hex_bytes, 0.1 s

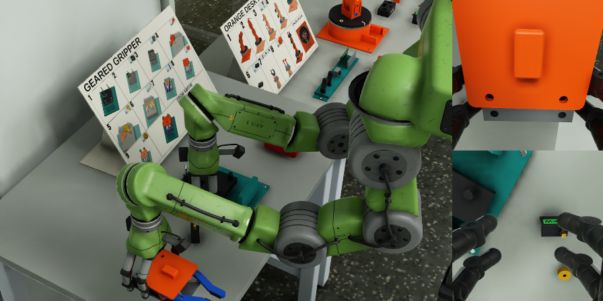R -53 1168 1149, 1 100 1, 4 1 -100, 54, tips 18 -35 147, 18 35 147, -18 34 146, -18 -35 146. L -155 1166 920, 0 100 0, -50 0 -87, 89, tips 18 54 147, 18 -52 147, -18 -51 147, -18 54 147. Base. Camera 2130, 0 67 74, 100 0 0

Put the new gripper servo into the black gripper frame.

7838B188480080080092480080080080080080080080080080080080080080080080080080068C800800800800800800800800800800800800800800800
